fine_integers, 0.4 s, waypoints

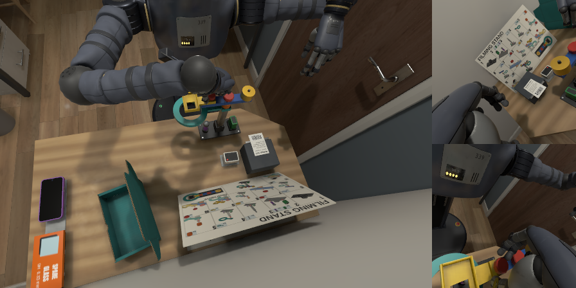R 405 -6 267, 0 -1 -100, -68 73 -1, 33, tips 15 23 124, 24 71 126, 6 70 125, -10 40 66, -21 39 60. L 380 300 333, 0 0 -100, -94 34 0, 56, tips 15 -11 124, 24 -82 126, 6 -82 125, -10 -40 66, -21 -39 60. Base. Camera 750 -140 784, -33 20 -92, 24 96 12
40532,-638,26708,11517,-29197,147,3274,1523,2292,12447,2411,7084,12552,647,7048,12533,-977,3988,6645,-2089,3932,5982,37976,29991,33310,-18075,25675,44,5630,1494,-1107,12441,2387,-8236,12575,614,-8238,12524,-1008,-4009,6575,-2124,-3874,5975,0,0,0

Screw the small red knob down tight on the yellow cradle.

40553,-514,26591,11494,-29214,168,2868,1523,2592,12447,2411,6784,12552,647,6748,12533,-983,4030,6623,-2063,3934,5999,37960,30003,33319,-18077,25675,39,5640,1504,-1049,12442,2385,-8254,12575,610,-8244,12520,-987,-4017,6478,-2096,-3864,5982,2,2,1
